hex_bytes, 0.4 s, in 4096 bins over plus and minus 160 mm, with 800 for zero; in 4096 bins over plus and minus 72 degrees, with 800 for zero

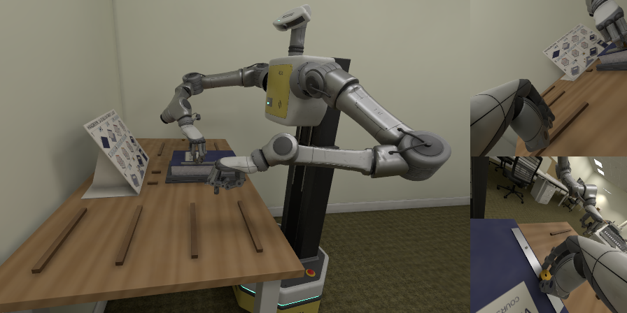R -146 332 954, 0 100 0, 65 0 -76, 19, tips 15 31 135, 26 67 135, 6 65 134, -11 46 60. L -35 317 628, -38 93 2, 92 38 -6, 0, tips 22 -47 87, 19 -52 134, 6 -47 80, -11 -43 72. Base. Camera 1180, 2 31 95, 100 -6 0

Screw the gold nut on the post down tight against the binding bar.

8028057FC805806808B867EE7AE7F88008668058008608038007F3827800800800800800800FFF800800800800800800800800800800800800800800800
